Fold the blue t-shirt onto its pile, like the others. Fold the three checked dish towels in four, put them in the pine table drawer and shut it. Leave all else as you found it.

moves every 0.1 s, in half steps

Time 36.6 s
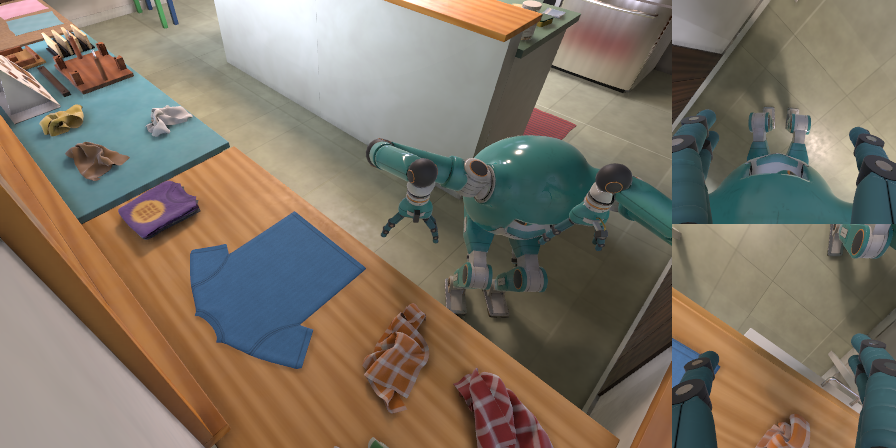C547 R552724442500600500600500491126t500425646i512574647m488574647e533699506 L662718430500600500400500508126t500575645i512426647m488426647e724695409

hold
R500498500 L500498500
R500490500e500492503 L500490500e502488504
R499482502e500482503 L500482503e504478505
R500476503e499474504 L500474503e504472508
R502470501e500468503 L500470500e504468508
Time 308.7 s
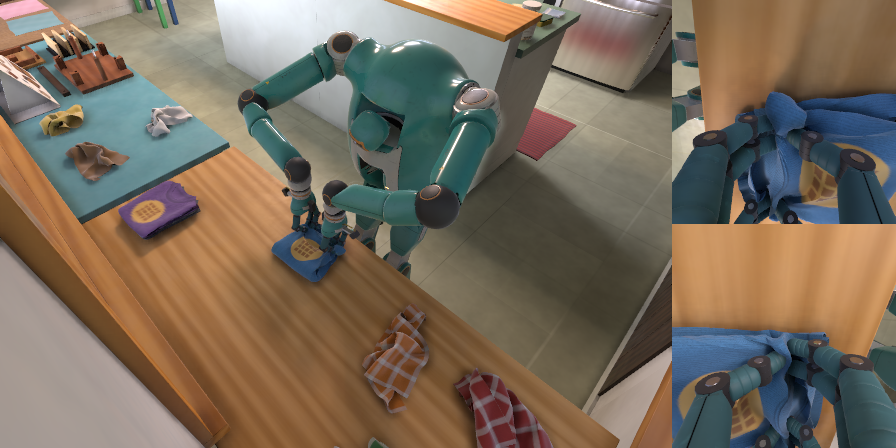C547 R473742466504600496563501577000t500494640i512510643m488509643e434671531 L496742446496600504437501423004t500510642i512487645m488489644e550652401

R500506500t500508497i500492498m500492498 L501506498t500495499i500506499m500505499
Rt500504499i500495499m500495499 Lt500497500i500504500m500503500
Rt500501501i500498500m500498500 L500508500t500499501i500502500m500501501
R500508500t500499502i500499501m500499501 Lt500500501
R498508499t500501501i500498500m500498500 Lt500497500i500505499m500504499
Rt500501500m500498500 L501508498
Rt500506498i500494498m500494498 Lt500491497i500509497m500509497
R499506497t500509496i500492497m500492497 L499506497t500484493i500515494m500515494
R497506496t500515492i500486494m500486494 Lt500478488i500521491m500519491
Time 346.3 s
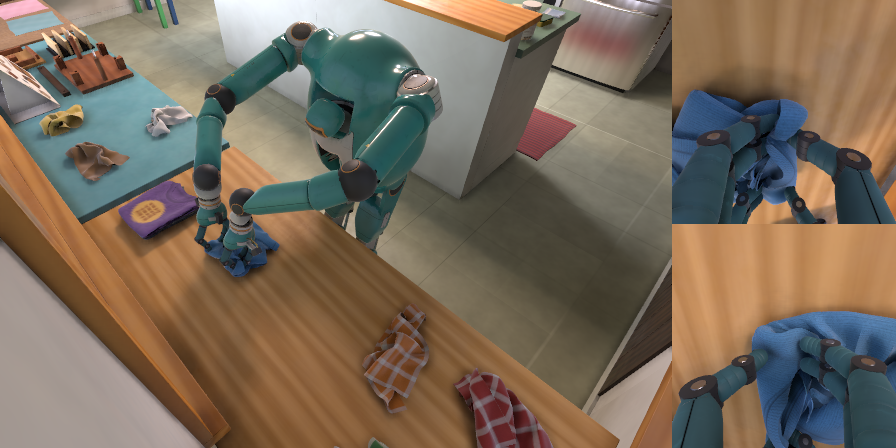C547 R404738448490598483570519569032t500475645i512524646m488524647e409667531 L426735425476596490432475431001t500508642i512489645m488490645e509652422

R501500501501500499500t500496500i500505500m500504500
Rt500499500i500501500m500501500
R497502497
R494502495t500503500i500497500m500497500
R491502492499500501500t500511497i500492498m500492498
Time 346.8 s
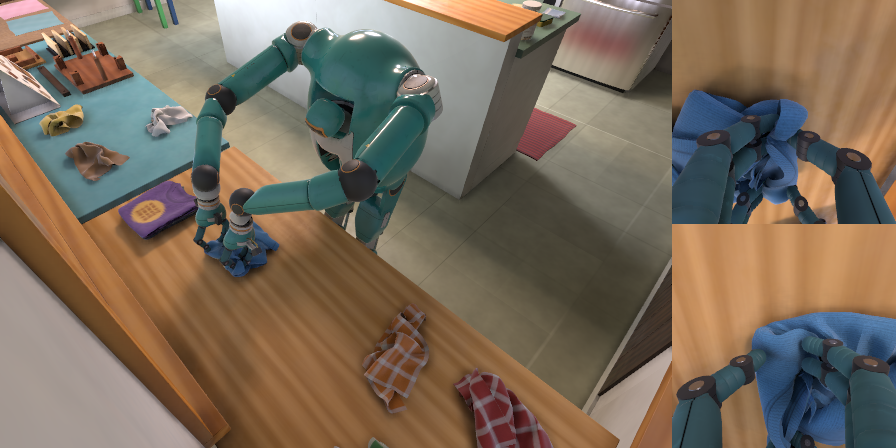C547 R404738448491598484570518569033t500474645i512525646m488524646e410667530 L426735425476596490432475431001t500508642i512489645m488490645e509652422

R488502489t500522492i500483495m500483495
R485504486497500503500t500529486i500477491m500477491
R482504484t500523489i500481493m500480493
R482502484t500512496i500488497m500488497
R485502484499500501500t500508498i500492498m500492498
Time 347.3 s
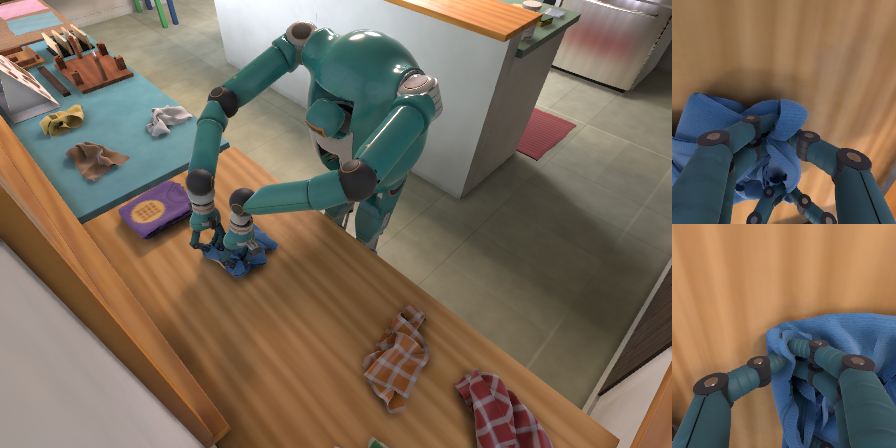C547 R400739444490598482569520569000t500493640i512511643m488510643e413667527 L426735425476596490432475431001t500508642i512489645m488490645e509652422

R484502485496500504500t500506499i500493499m500493499
R482502484496500504500t500503499i500495499m500495499
R481500482496500504500t500501501i500497500m500497500
R481500482496500504500t500500501i500498500m500498500
R482502484496500504500t500499501i500499500m500499500
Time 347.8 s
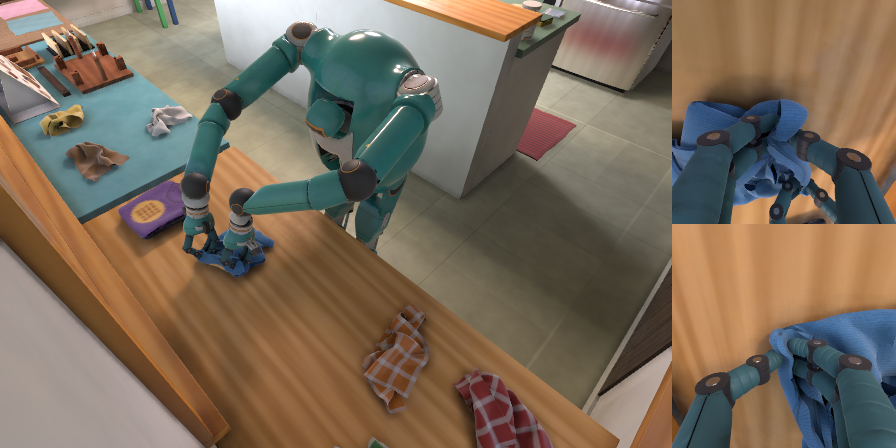C547 R395739439486597479568525569003t500491643i512511645m488511645e416666523 L426735425476596490432475431001t500508642i512489645m488490645e509652422

R485502486496500504500t500501500m500498500
R487502491495502506500t500501500i500499500
R490500493496500504500
R493494499500496503500t500499501i500500501m500499500
R496484504504490501500t500495501i500503501m500502500 L501500499
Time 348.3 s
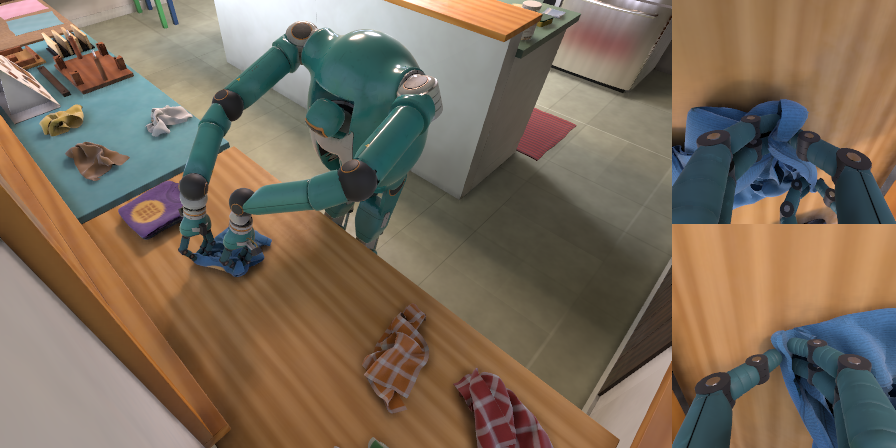C547 R392738437483596477566528569006t500489644i512511645m488512646e417666522 L426735425476596490432475431001t500508642i512489644m488490645e509653422

R498472511506488500500t500493502i500505502m500504501
R499462516504488498500t500492501i500506501m500506501
R499452521503488500500t500495501i500505501m500505501
R501452523506488500500m500503500
R501468514m500501500
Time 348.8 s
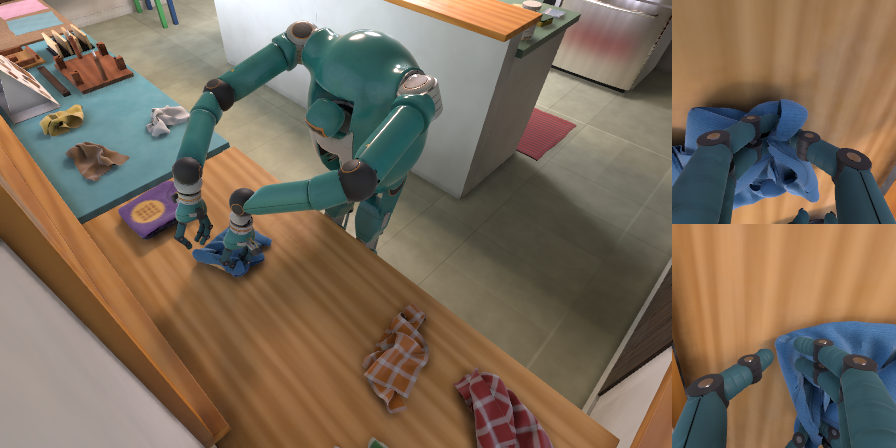C547 R392727442486597479558525577020t500481645i512518647m488518647e411661527 L426735425476596490432475431001t500508642i512489644m488490645e510652422

R502490504
hold
hold
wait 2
R518486516503486500500t500499500i500501500m500501500 L500500500504500501500
R534474531506474500500t500498500i500502500m500502500 L499500499507500501500
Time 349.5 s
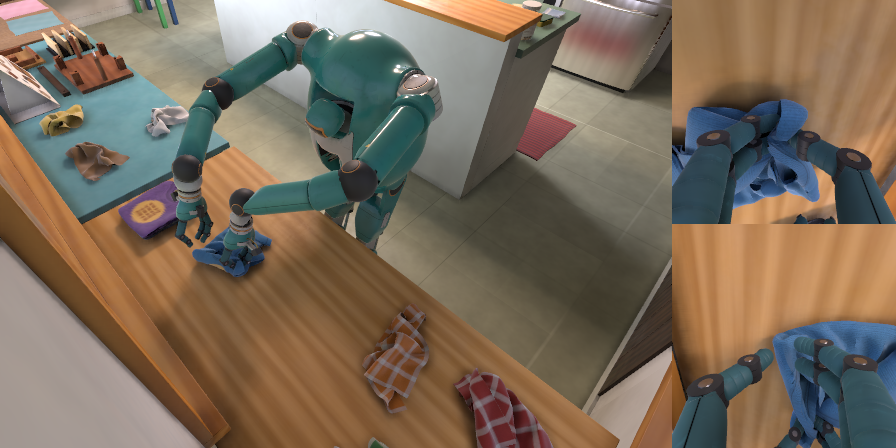C547 R394726444487597480555524580020t500481645i512518647m488518647e409659529 L426735425475597491432476431001t500508642i512489644m488490645e510653421

R538472538507470501500 L499498499510502501500
R540476537506470500500i500502500 L500500500510502501500
R538480535507468498500t500499500m500501500 L501500499509502502500
R538482532508468500500t500498500i500502500m500502500 L501500499509502502500
R539484531508470500500 L500498497509500502500
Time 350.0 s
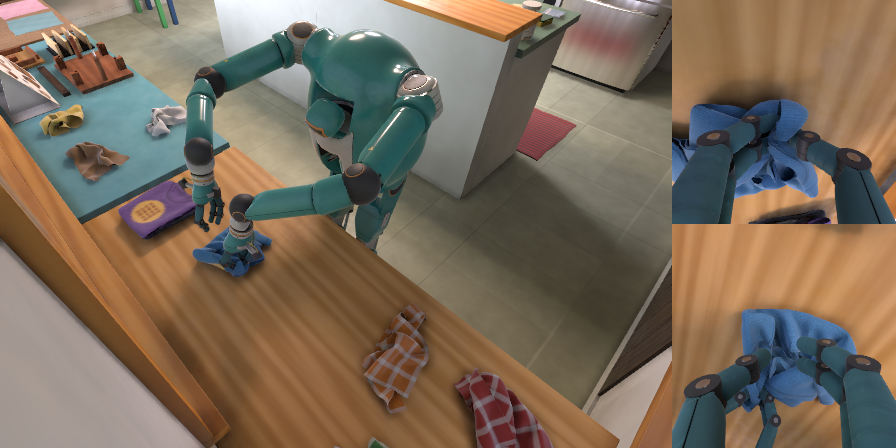C547 R405719453492598483529519594025t500478646i512521647m488520647e403656537 L426735425474597499431481430001t500508642i512489645m488490645e512654421

R538486530508470500500i500502500 L500498500510500504500
R535488530508470500500t500499500m500501500 L500500500511502502500
R535492527507470498500t500499500m500501500 L501500499510502501500
R535494524507470498500t500499500i500501500m500501500 L500500500509502502500
R535498524507470498500t500499500m500501500 L500500500509502502500
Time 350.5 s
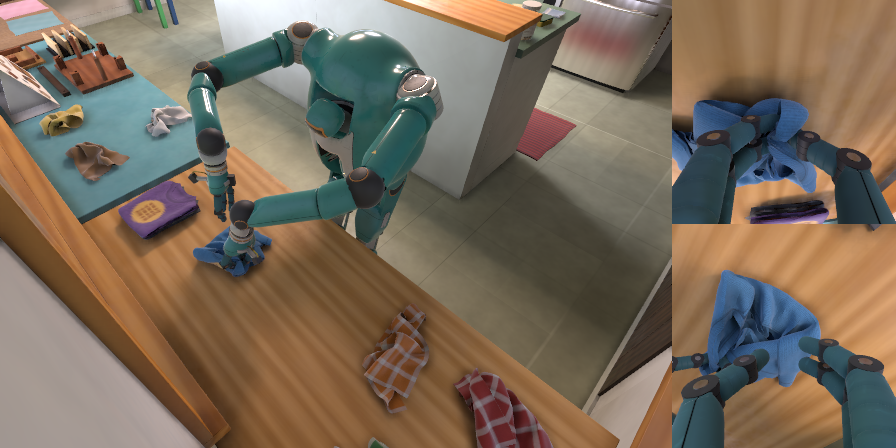C547 R415716461496599488502512599029t500477646i512522647m488522647e401653540 L426735425472596508431486429001t500508642i512489645m488490645e514656420

R536500523506470500500t500499500m500501500 L500500500510502504500
R538502518504472498500t500499500i500501500m500501500 L500498497511500502500
R540506513504472498500 L500500497511500502500
R543508507504472498500t500499500m500501500 L500500500512502505500
R547510502501472499500 L501502499512502505500
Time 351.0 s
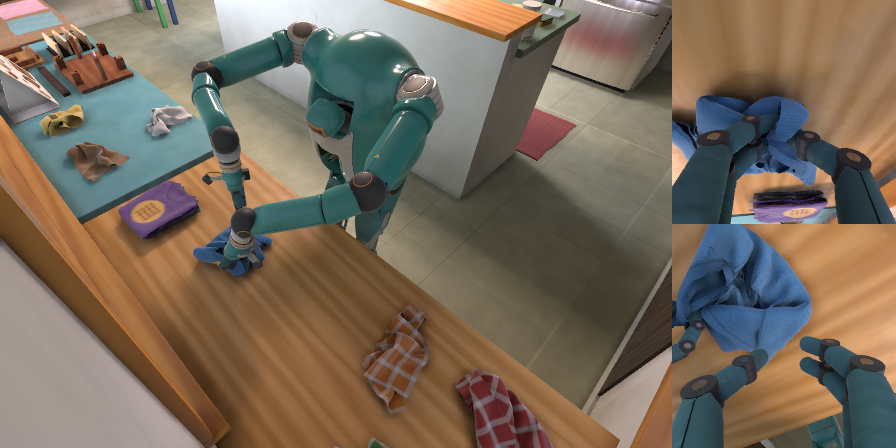C547 R425718465500600492475508597031t500475646i512524647m488523647e401654540 L426735425469593519430491429001t500508642i512489645m488490645e516659419

R550512499501472499500t500499500i500501500m500501500 L500498497513502504500
R551516495504472498500 L501498499511502502500
R551518492504472498500t500499500m500501500 L500500500511502502500
R551522490503474497500 L501500499512502505500
R548522490501476499500 L500500500512502505500
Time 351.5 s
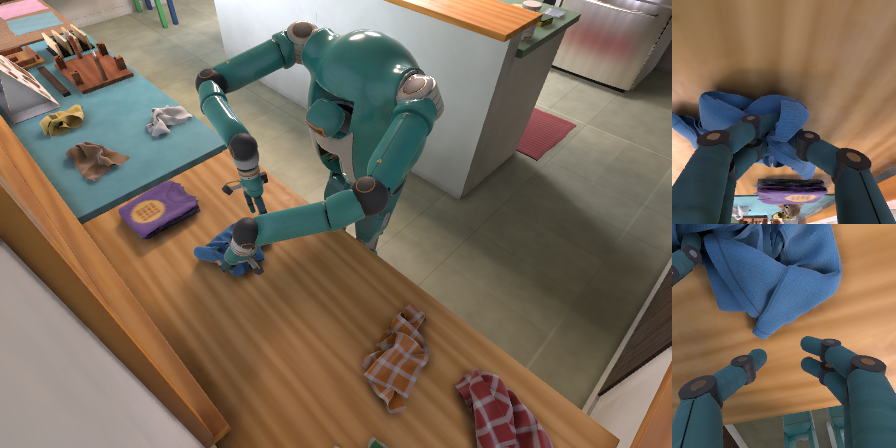C547 R438721464503600495453506588033t500474646i512524647m488524647e405656533 L426734425467590528429496430001t500508642i512489645m488490645e517663419

R531514493501484499500
hold
hold
R499500501500500500500
hold
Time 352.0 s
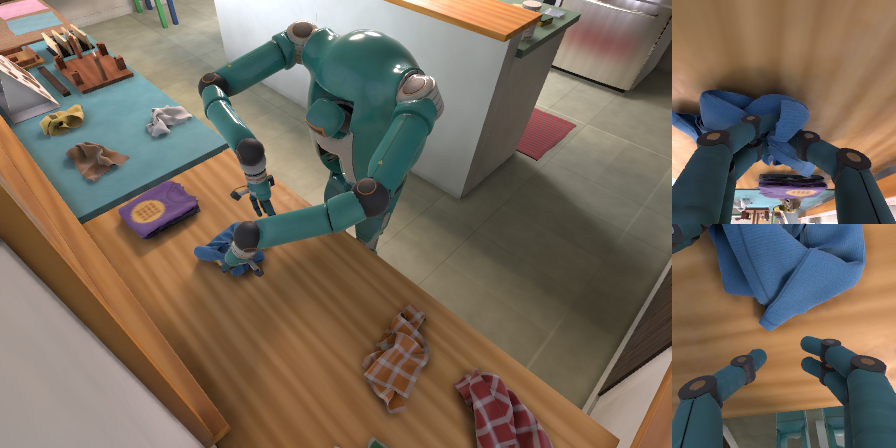C547 R443724463504600496445505583034t500474646i512524647m488525647e407658531 L426734425465588532429497430001t500508642i512489645m488490645e517664420

hold
R498510487501490501500
R495520476500480503500
R498524473500474503500
R498524476502474504500
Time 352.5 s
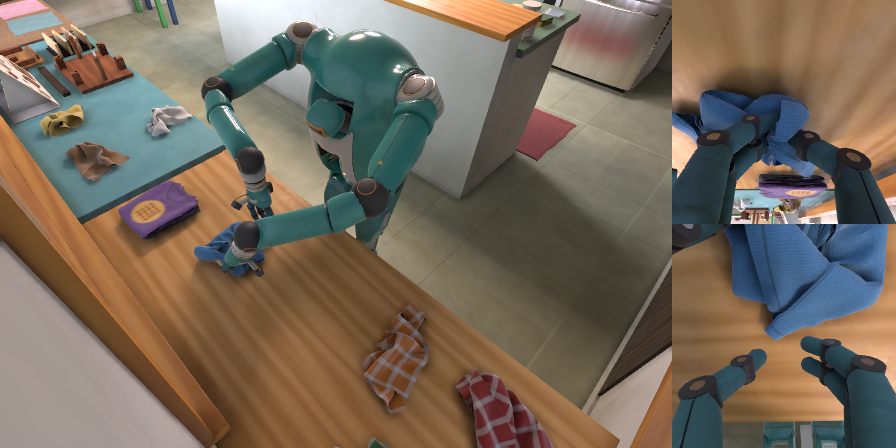C547 R442728458503600498433504574034t500474646i512524647m488525647e410659527 L426734425465588532429497430001t500508642i512489645m488490645e517664419

R498524479502474504500
R497524483502476504500
R497522486502476504500
R500522489500476503500
R501522493
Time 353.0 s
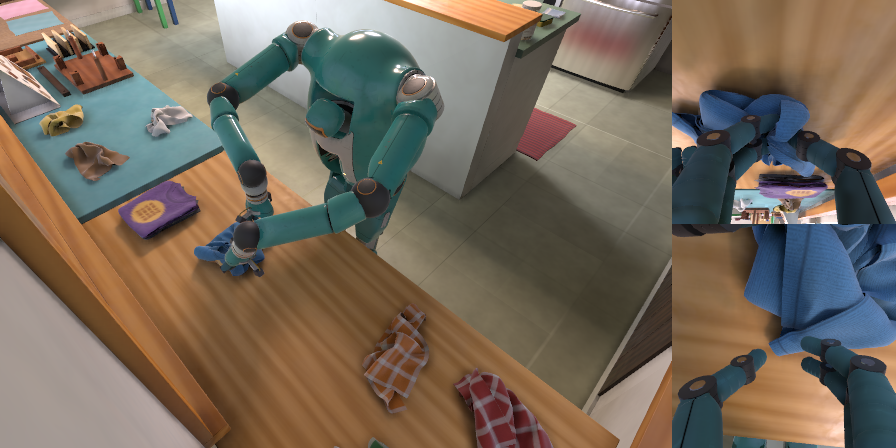C547 R442734455500600500418500557034t500474646i512524647m488525647e415661522 L426734425465588532429497430001t500508642i512489645m488490645e517664419

R498522496500496500500
R497522497
R501522499
R501522499
R501520499
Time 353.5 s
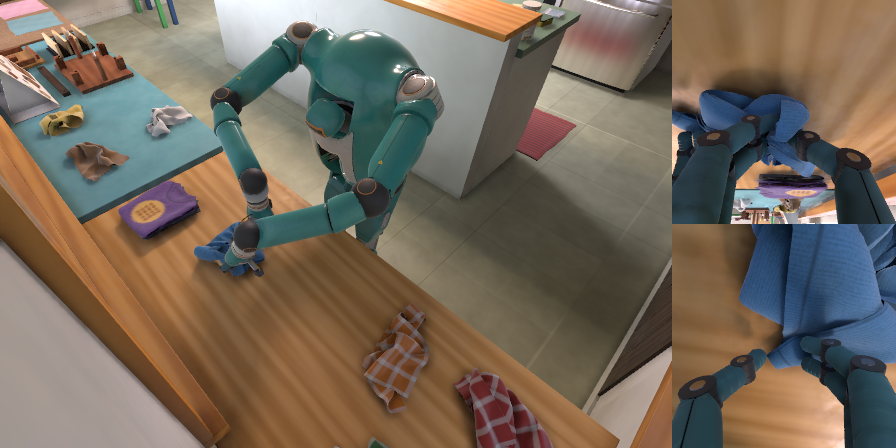C547 R442740454500600500418500557034t500474646i512524647m488525647e416664522 L427734425465588532429497430001t500508642i512489645m488490645e517664419

R500514500
hold
hold
Ri500501500
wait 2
R500502500
R500504500
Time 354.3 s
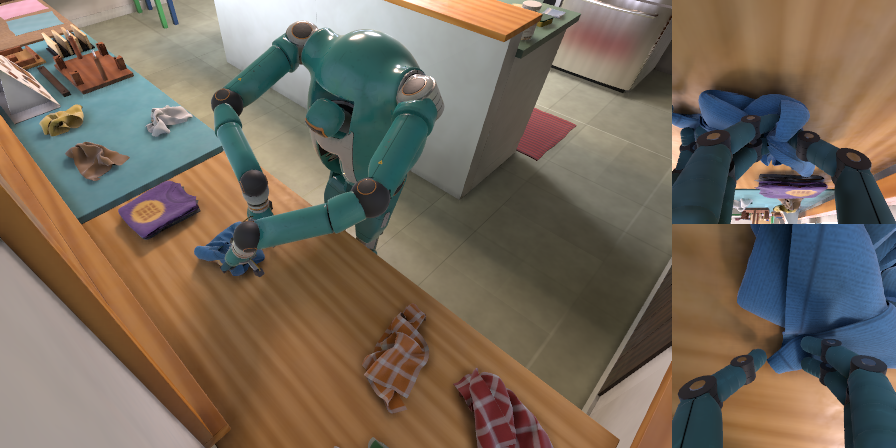C547 R442742454500600500418500557034t500474646i512525647m488525647e417665522 L427734425465588532429497430001t500508642i512489645m488490645e517664419

R500506500i500501499
hold
R500504500
R500504500
R500504500m500501500
R500504500t500502500i500499501m500499500
R499504501t500508498i500497500m500495499
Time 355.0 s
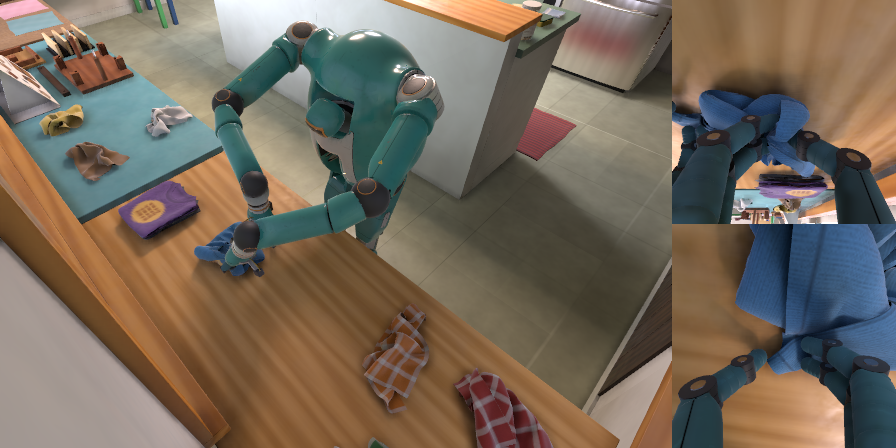C547 R441742454500600500418500557032t500475646i512524646m488524646e417665522 L427734425465588532429497430001t500508642i512489645m488490645e517664420

R499504501t500516495i500490498m500488497
R499506501t500525489i500482494m500480493
R499504501t500525488i500480493m500479492
R497502500t500515493i500486496m500485495
R497500500t500504500i500494500m500493499
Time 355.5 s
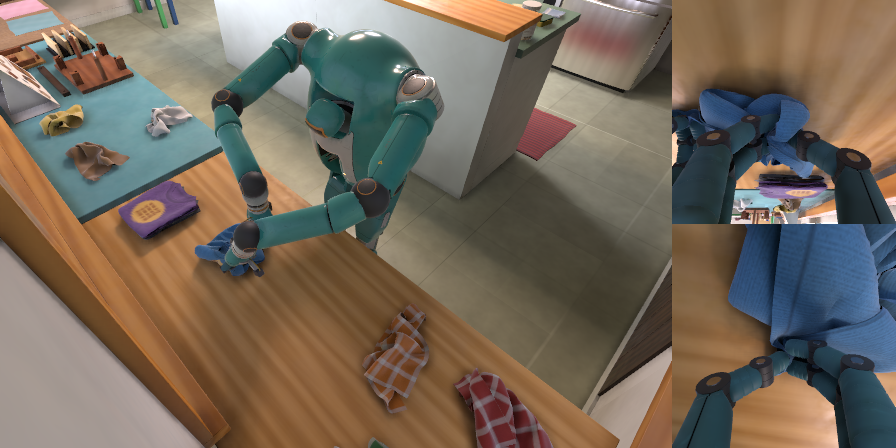C547 R441743454500600500418500557000t500496638i512509642m488509643e417666522 L426734425465588532429497430001t500508642i512489645m488490645e517664419

R496502502t500501502i500498501m500495500
R496504502t500500502i500499501m500497500
R497506503t500499502m500497500
R497506503i500500501m500498500
R496506502
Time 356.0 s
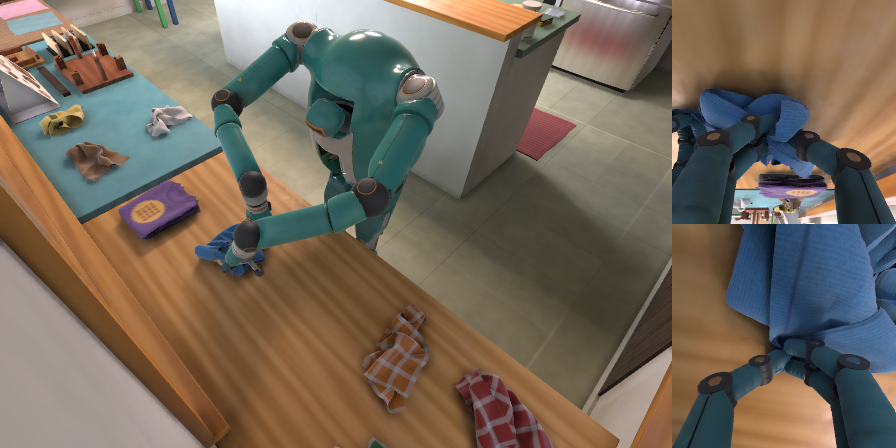C547 R440743455500600500418500557000t500494642i512508643m488507644e416666523 L427734425465588532429497430001t500508642i512489645m488490645e517664420

R494506503t500502500i500499501m500497500
Rt500508497i500495499m500493498
R494504503t500513494i500491497m500489496
R494506503t500519490i500486494m500485493
R494506503t500520488i500485493m500484492
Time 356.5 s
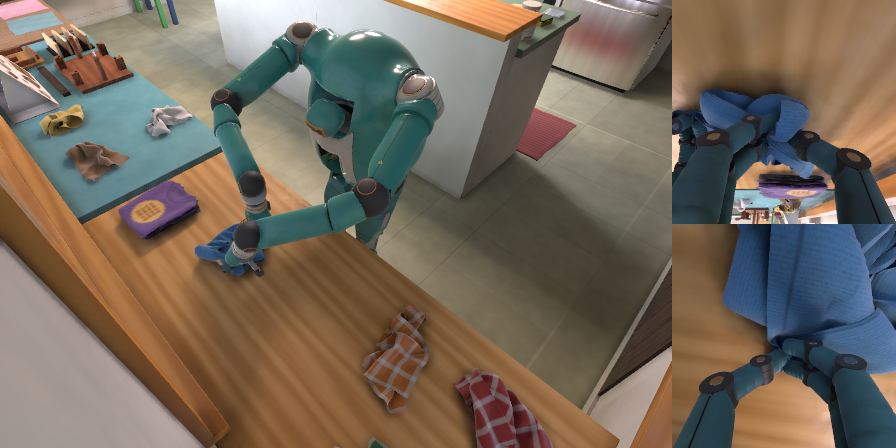C547 R440743455500600500418500557000t500494642i512507644m488506644e416666523 L427734425465588532429497430001t500508642i512489645m488490645e517664420

R494506503t500521488m500483492
R494506503t500521487i500484492
Rm500483491
R497506503t500521487
hold
R497504503
hold
R499506501
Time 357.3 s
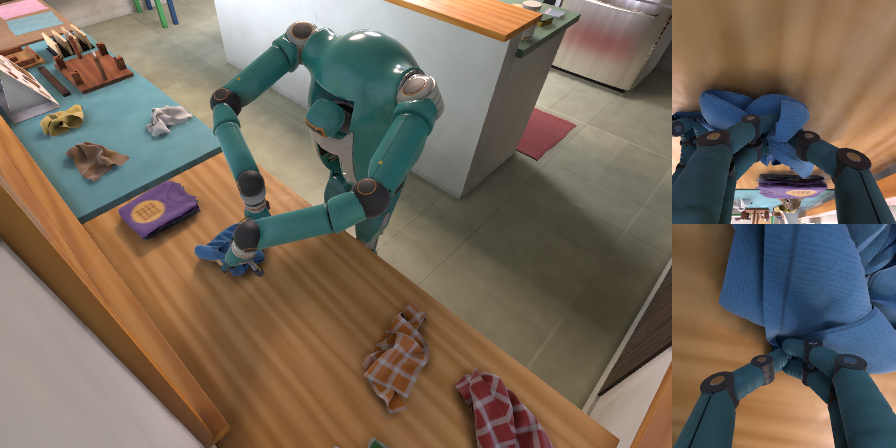C547 R439743455500600500418500557000t500495642i512507644m488505644e415666523 L427734425465588532429497430001t500508642i512489645m488490645e517664419

R499506501
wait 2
R499494501500502500500
R496484502
R494476500500504500500
R496474499501506501500
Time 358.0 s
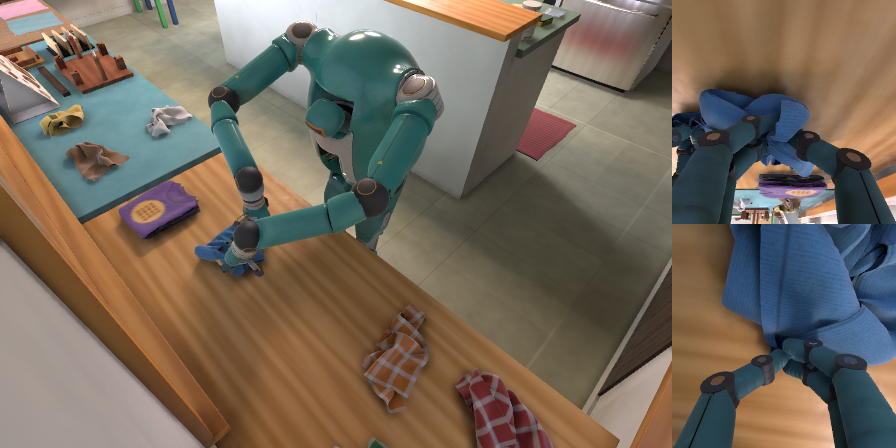C547 R438739456500600500419500559000t500495642i512507644m488506644e414664524 L426734425465588532429497430001t500508642i512489645m488490645e517664419

R494474500
R494474500501504499500
R493474499
R490474499500504500500
R487474499499506501500
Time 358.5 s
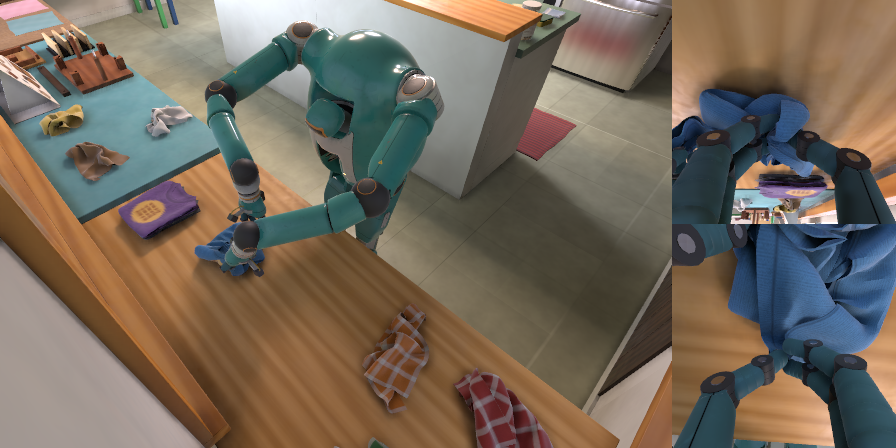C547 R436732455500600500422500562000t500495642i512507644m488506644e413660524 L426734425465588532429497430001t500508642i512489645m488490645e517663419

R484474499499510501500
R479476499499510501500
R474476498497508503500
R469476498497508503500
R466474499497510503500
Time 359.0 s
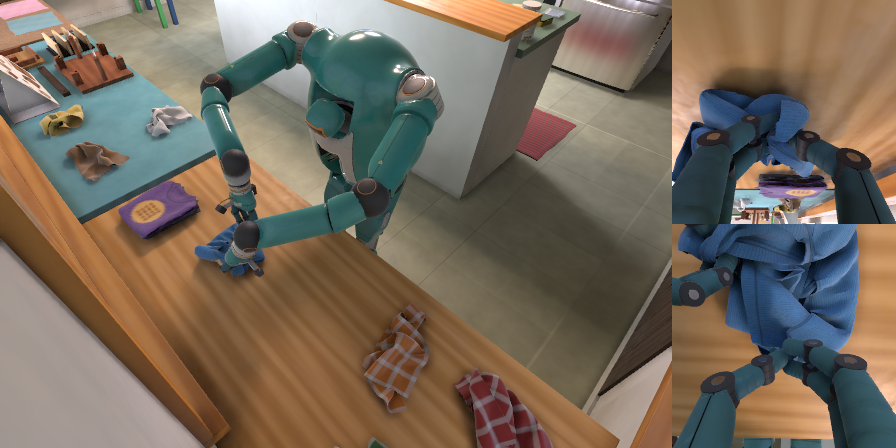C547 R429725455498600498427500569000t500495642i512507644m488506644e410656526 L426734425465588532429497430001t500508642i512489645m488490645e517664419

R462474500499510501500
R462476500499508501500
R476486500
R493496499499502501500
hold
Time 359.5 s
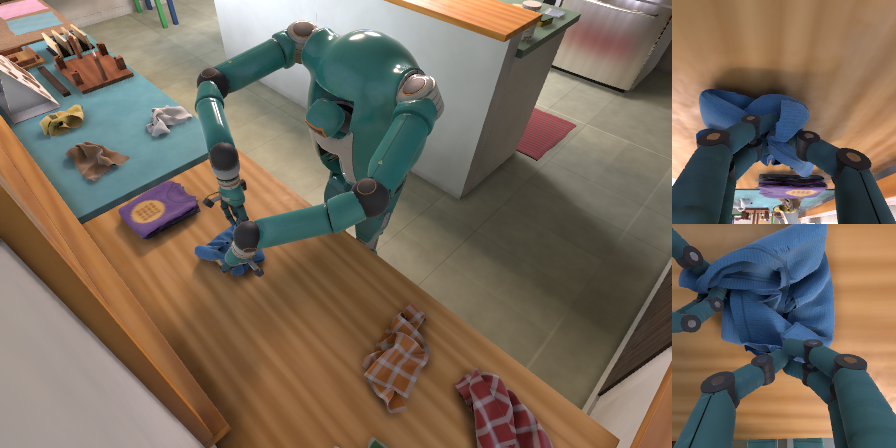C547 R423721455496600496431500572000t500495642i512507644m488506644e408653528 L426734425465588532429497430001t500508642i512489645m488490645e517664419

R500502500
hold
hold
hold
hold
R499500501
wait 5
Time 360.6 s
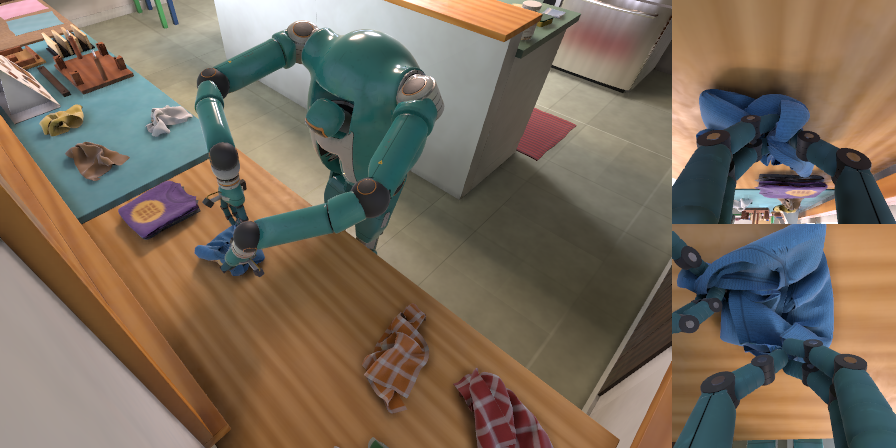C547 R423721455496600496431500572000t500495642i512507644m488506644e408653529 L426734425465588532429497430001t500508642i512489645m488490645e517664419

R483496498500506500500 L500500500497498497500
R466492499499510501500 L500500500493498496500
R460492499496512502500 L499498501490500496500
R462496497496512502500 L501500501490498496500
R462498497497512503500 L501500501491498498500
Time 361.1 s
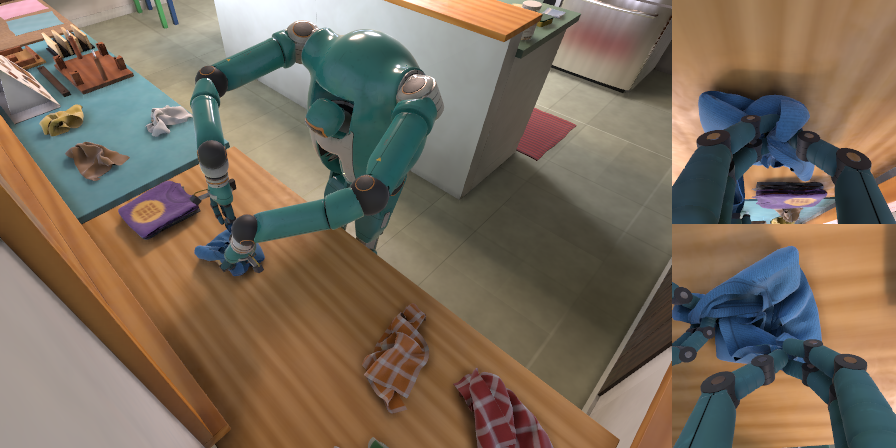C547 R414720455494600495438501579000t500495642i512507644m488506644e406652530 L427734425468591525430495429001t500508642i512489645m488490645e516661419

R466498496497512503500 L500500500490498499500
R469498493497512503500 L500500500489498498500
R471500493496510502500 L499500501490500496500
R474502493496510502500 L499500501493500496500
R474506493496510502500 L499500501491498498500
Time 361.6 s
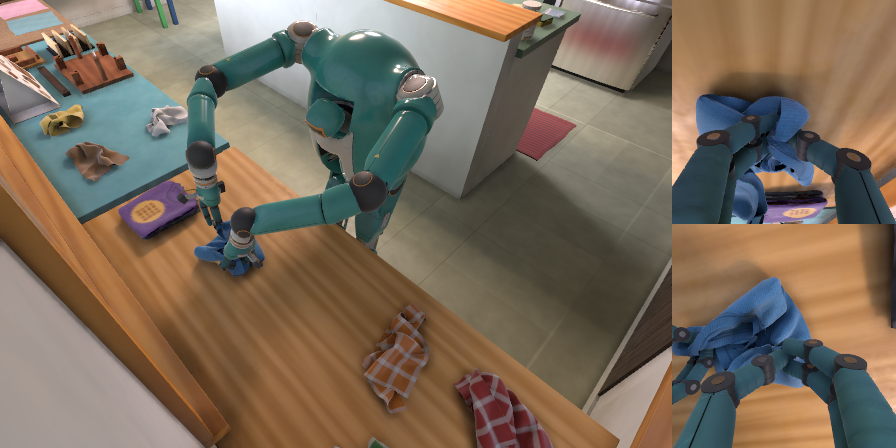C547 R406719453492599492447502585000t500495642i512507644m488505644e406652531 L426734425470594516430490429001t500508642i512489645m488490645e515659419

R476510491494510503500 L500500500491498498500
R477514490496508504500 L500500500491500498500
R477518490496508504500 L499498501493500499500
R480520489494510503500 L499498501493498499500
R480524489494510503500 L501500499493498496500
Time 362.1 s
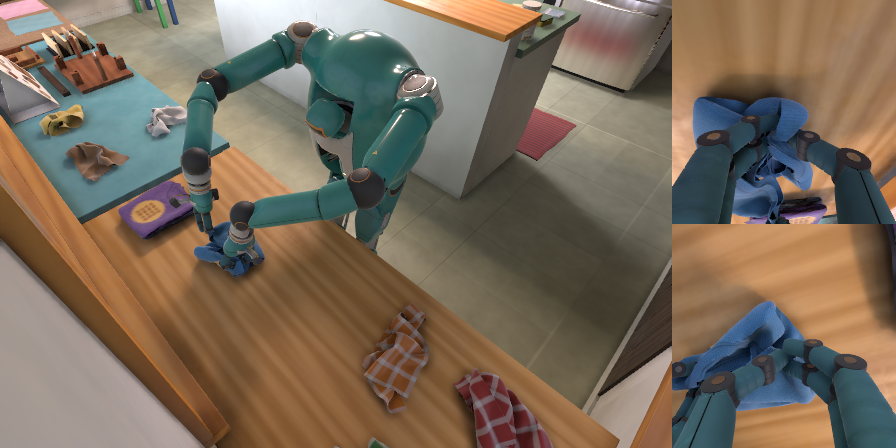C547 R400724450488599488454505589000t500496642i512507644m488505644e407654530 L426734425471595509431486429001t500508642i512489644m488490645e514656420

R481528488494508503500 L500500500493500496500
R483532489494508503500 L497500500491500498500
R485530489494510503500 L499500501493500499500
R491518492 L500500500496500499500
hold
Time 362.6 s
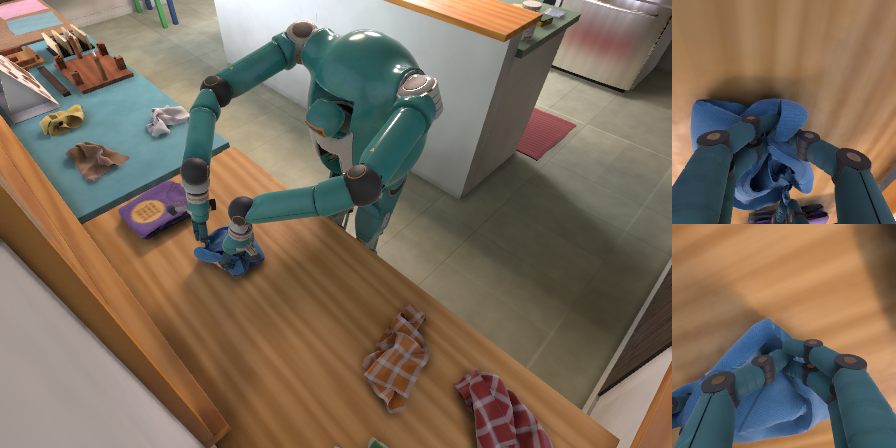C547 R396730447485598486460507591000t500496642i512507644m488505644e409658528 L426734425474596503431484430001t500508642i512489644m488490645e512655420

R500500500
hold
hold
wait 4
R491510498
R483518495499502501500
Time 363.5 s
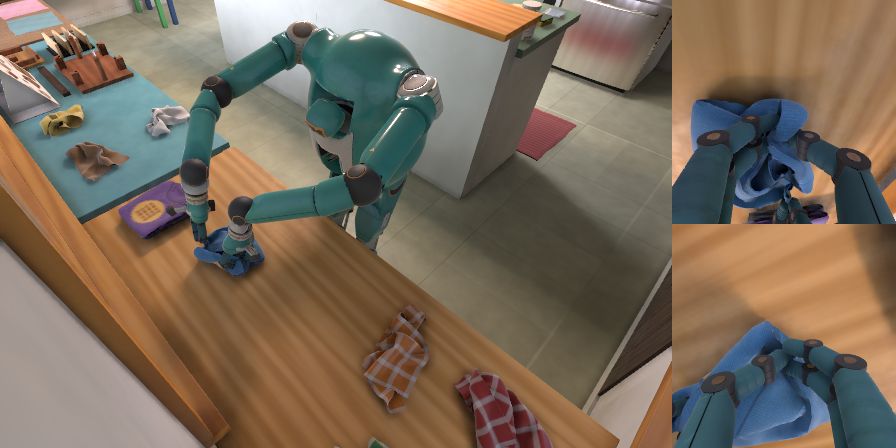C547 R395732447485598486460507591000t500496642i512507644m488505644e409659528 L426734425474596503431484430001t500508642i512489644m488490645e512655420

R481522494499504501500
R480520495499504501500
R484516496
R490510496499502501500t500518489i500485493m500484492
R494504497t500513493i500490496m500488495
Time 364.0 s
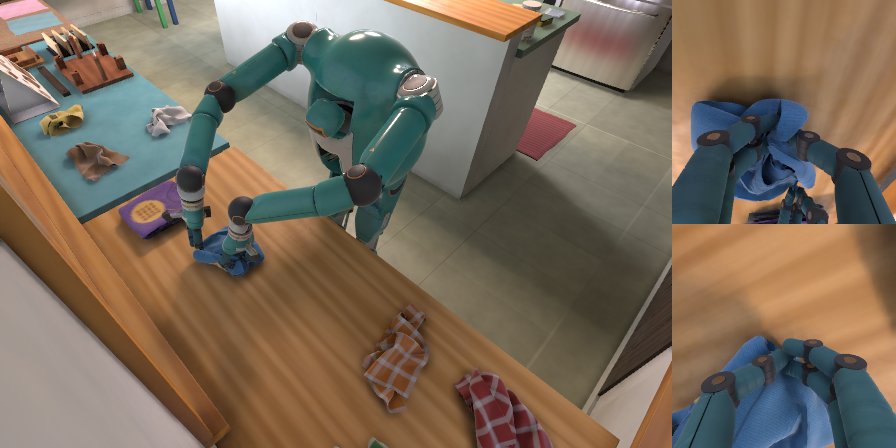C547 R391736446484597485463508592000t500496642i512507644m488506644e411662526 L426734425474596503431484430001t500508642i512489644m488490645e512655420

R496502499t500511495i500491497m500490496
Rt500507497i500495498m500494498
Rt500498501i500501501m500502501
Rt500492503i500505502m500507502
Rt500491503i500506502m500507502
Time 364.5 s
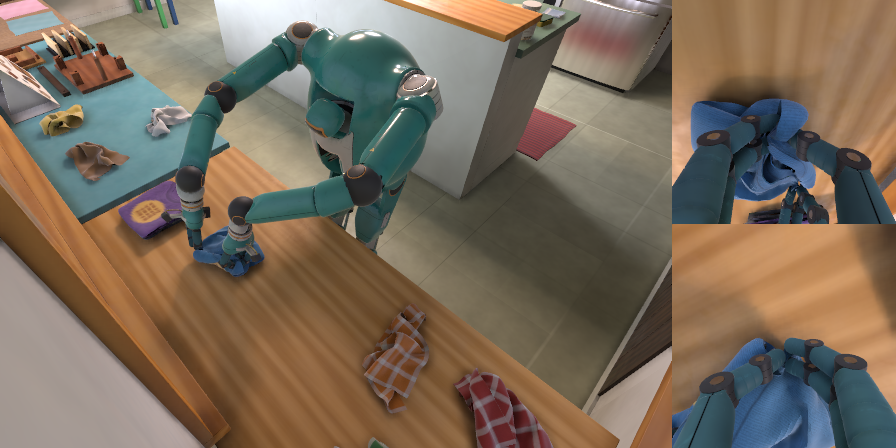C547 R390736446483597485463508592002t500491644i512510646m488509646e412662526 L426734424474596503431484430001t500508642i512489644m488490645e512655420

Rt500491502m500506501
Rt500494501i500505501m500505500
R499500501i500503500
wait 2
Rt500497500i500503500m500503500
hold
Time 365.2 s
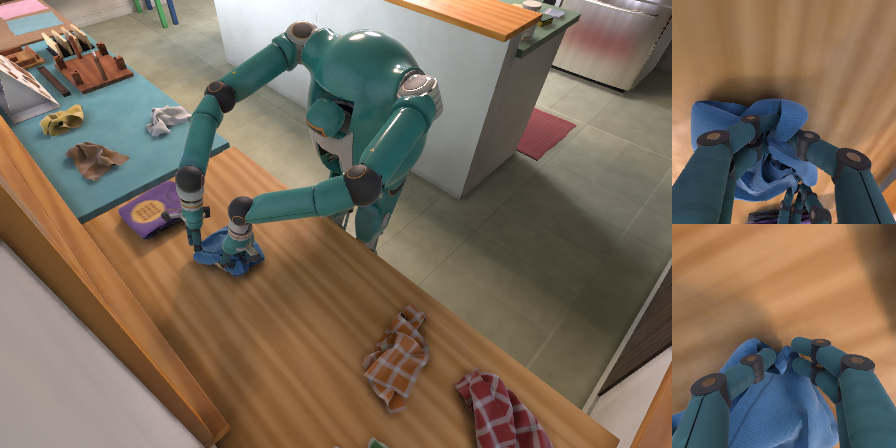C547 R390736446483597485463508592016t500483646i512516646m488516646e411662526 L426734424474596503431484430001t500508642i512489644m488490645e512655420

R499500499t500498500
hold
Rt500497500i500503500m500503500
hold
Rt500498500
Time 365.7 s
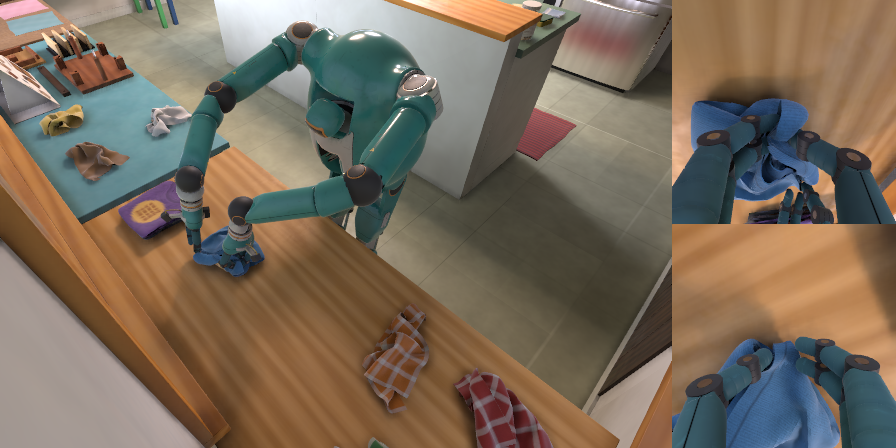C547 R390736446483597485463508592024t500479646i512520647m488520646e412662526 L426734424474596503431484430001t500508642i512489644m488490645e512655420

hold
R499500501t500497500i500503500m500503500
hold
R497500500499502499500t500496500i500504500m500503500
R496496499499506499500m500502500
R493488499499510499500t500497500i500503500m500503500
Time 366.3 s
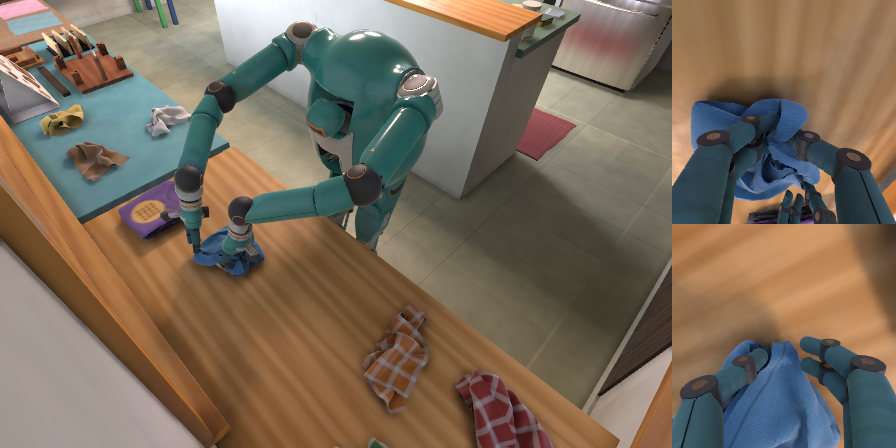C547 R389736446484597485465509593032t500475646i512524647m488524647e411662526 L426734425474596503431484430001t500508642i512489644m488490645e512655420

R493480499499510499500
R492476500499512499500t500497500i500503500m500504500
R492474500497512497500
R493474502498514496500t500497500i500503500m500503500
R494478503498522496500
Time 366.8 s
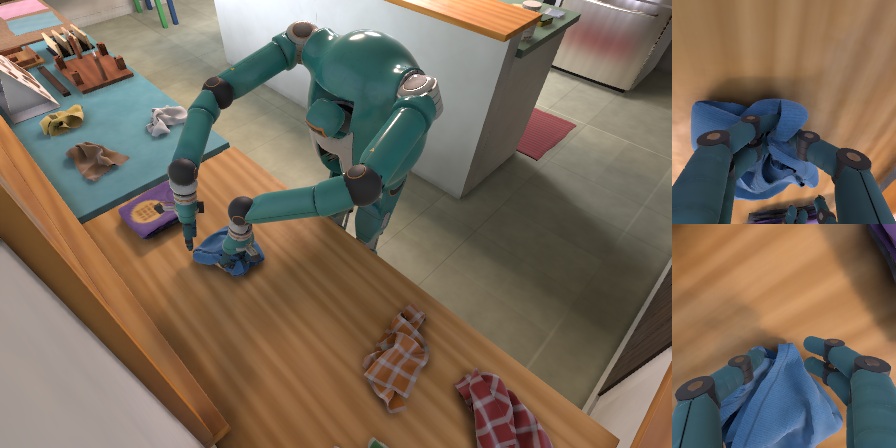C547 R387729446484598485476511596040t500471646i512528647m488528647e410658527 L426734425474596503431484430001t500508642i512489644m488490645e512655420

R496480504500530494500t500497500i500503500m500502500
R497480506498532493500m500502500
R499480507498534493500t500498500i500503500m500503500
R500480508498534493500
R502480507498534493500t500498500i500503500m500503500
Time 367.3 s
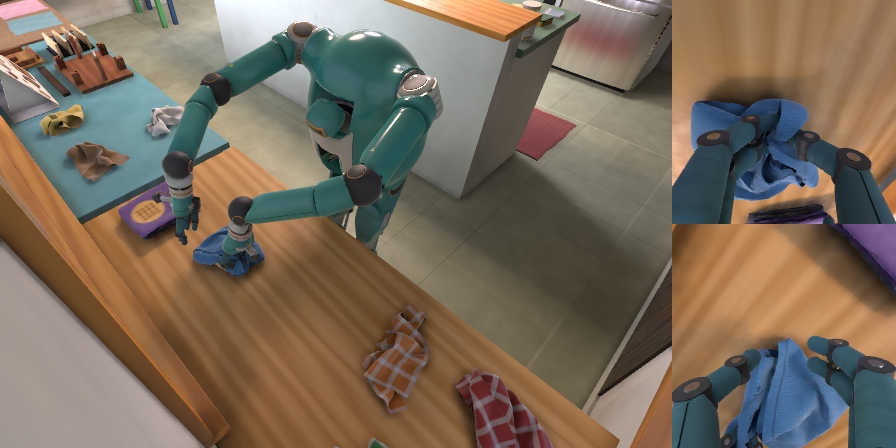C547 R387724448486598487506514599046t500468646i512531647m488531647e409656527 L426734424474596503431484430001t500508642i512489644m488490645e512655420

R502482510498534493500i500502500m500502500
R503482511498534493500t500497500i500502500m500502500
R505480513498532493500i500502500m500502500
R506480514498532493500t500497500i500503500m500503500
R508482515500534492500i500502500
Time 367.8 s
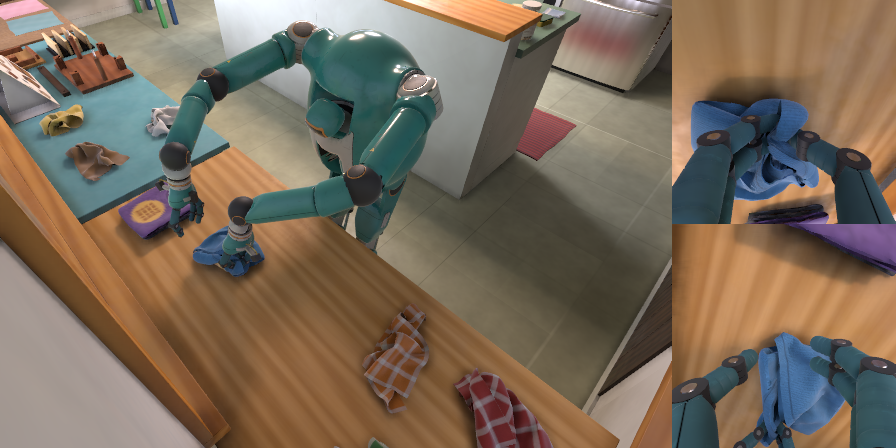C547 R388719451488599489537514592052t500465646i512534647m488534647e407653530 L426734425474596503431484430001t500508642i512489644m488490645e512655420

R505484515498532493500
R505490510498520496500
hold
R500500500
hold
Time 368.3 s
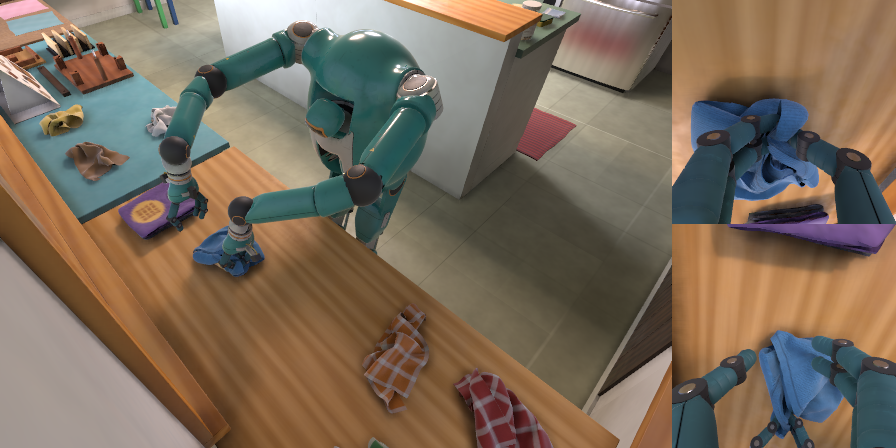C547 R389716453490599490552514584055t500464646i512535647m488535647e405653532 L426734425474596503431484430001t500508642i512489644m488490645e512655420

hold
L503500503 B502499500
L510500504 B504498500
L513502504e511488491 B507497500
L516502506 B509497500
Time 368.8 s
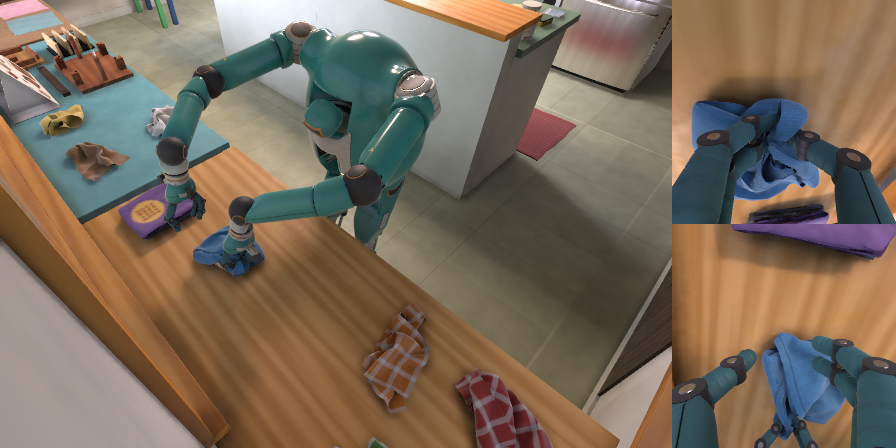C547 R387716452490599490552514584055t500464646i512535647m488535647e403653532 L426734425473596503431483430001t500508642i512489644m488490645e512654419

L520500508 B511496500
L524498509 B513495500
L526500510 B514495500
L524502509 B513495500
L524502509 B512495500
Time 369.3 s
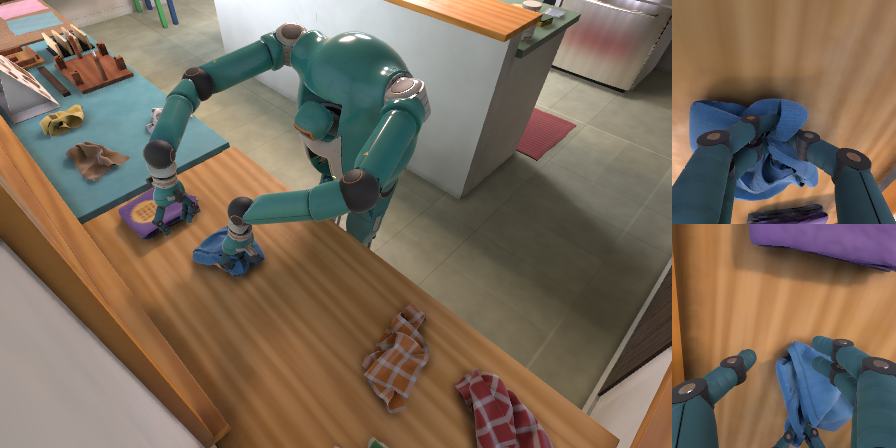C547 R380717449490599490552514584055t500464646i512535647m488535647e397653529 L426734424473596503431483429001t500508642i512489644m488490645e510652413

L523500508 B511496501
L517500508 B510497500
L514500505 B507497500
L509500503 B504498500
hold
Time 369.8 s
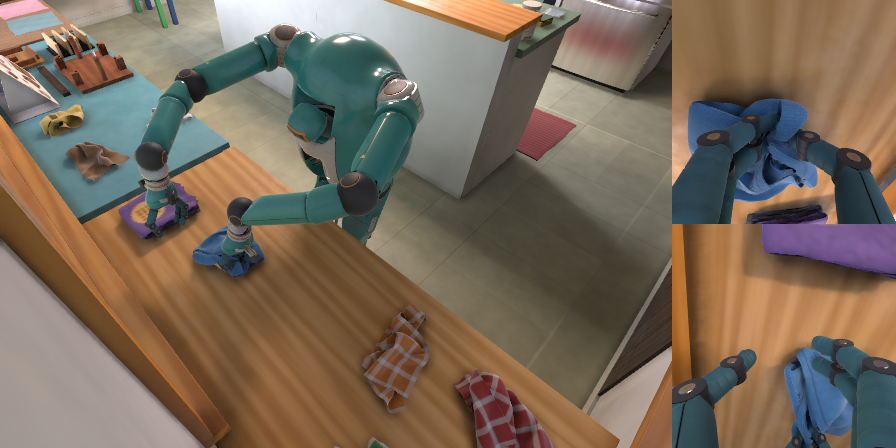C547 R376717448490599490552514585055t500464646i512535647m488535647e392653527 L426734424474596503431483429001t500508642i512489644m488490645e509651409

hold
hold
hold
hold
R513510495503504497500t500499500i500502500m500501500
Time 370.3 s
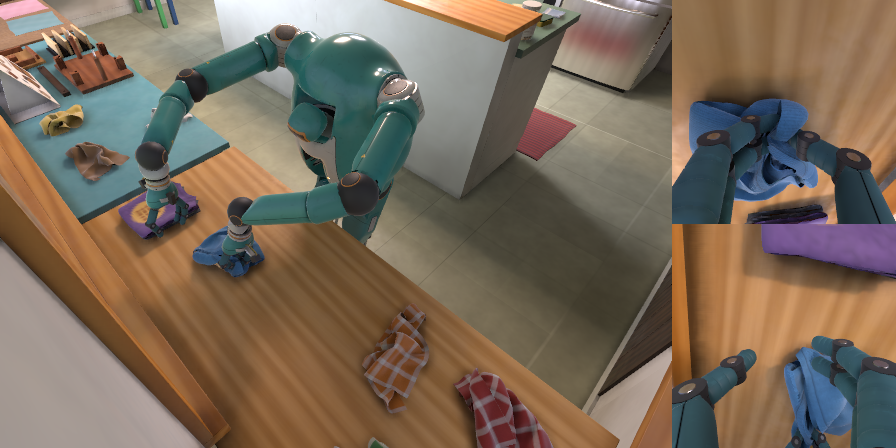C547 R376717448490599490552513584055t500464646i512535647m488535647e392653527 L426734424474596503431484429001t500508642i512489644m488490645e509651410

R526520489504508493500t500498500i500503500m500502500
R532526486505508491500t500498500
R529526486507508490500t500497500i500503500m500503500
R529526486507510490500i500502500
R531526488505510491500t500497500i500502500m500503500
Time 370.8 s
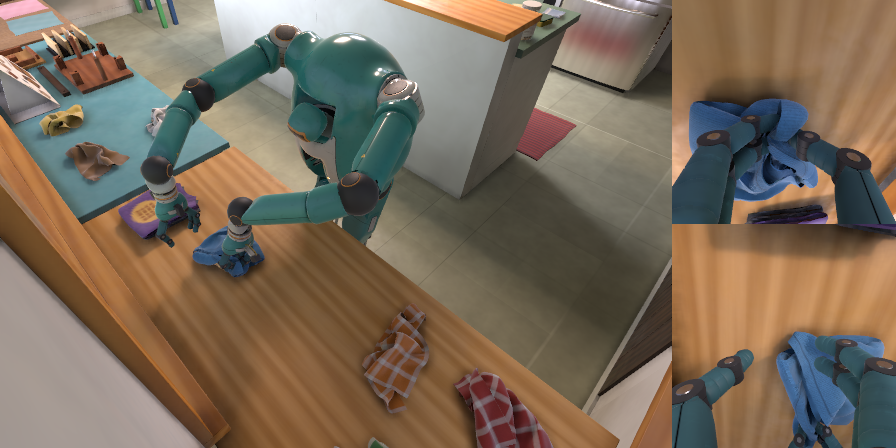C547 R385723444498600496560504580061t500460646i512539647m488538647e398656520 L426734424474596503431484429001t500508642i512489644m488490645e509651410

R531526488505508491500
R531526488505508491500t500498500i500502500m500502500
R529526486505510491500
R528524488505510491500
R518514492
